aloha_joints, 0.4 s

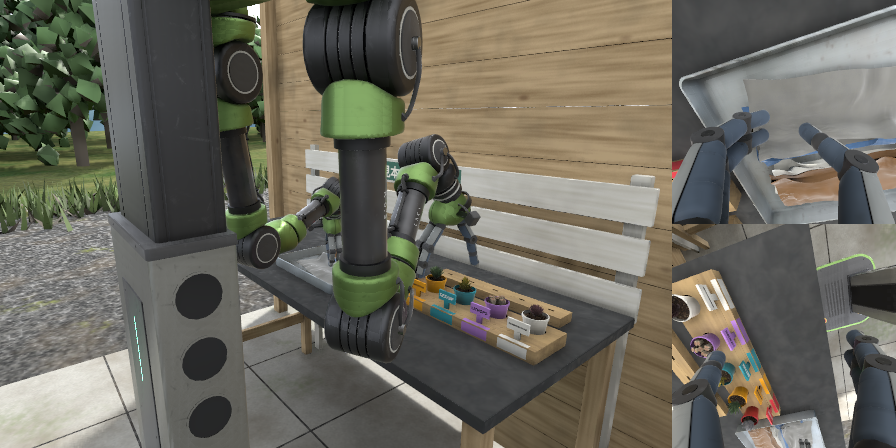R joints -26 -4 139 -23 -101 -154, 403 -108 1013, 0 0 -100, -98 20 0, 126, tips 0 -75 145, 12 74 146, -12 74 146. L joints 17 2 106 -30 -82 -132, 478 400 869, 0 -1 -100, 37 93 -1, 32, tips 0 25 146, 12 -24 147, -12 -24 147. Torso joints 654. Base. Camera -288 -658 1320, 58 78 -25, 80 -60 -1
[0.304, 0.034, 1.856, -0.517, -1.427, -2.298, 0.25, 0.000, 0.025, 0.146, 0.012, -0.024, 0.147, -0.012, -0.024, 0.147, -0.459, -0.063, 2.426, -0.408, -1.760, -2.684, 1.00, 0.000, -0.075, 0.145, 0.012, 0.074, 0.146, -0.012, 0.074, 0.146, 0.654, 0.000, 0.000, 0.000]

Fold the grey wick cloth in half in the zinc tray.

[0.288, 0.001, 1.877, -0.585, -1.530, -2.136, 0.25, 0.000, 0.025, 0.146, 0.012, -0.024, 0.147, -0.012, -0.024, 0.147, -0.459, -0.063, 2.426, -0.408, -1.759, -2.684, 1.00, 0.000, -0.075, 0.145, 0.012, 0.074, 0.147, -0.012, 0.074, 0.146, 0.654, 0.000, 0.000, 0.000]
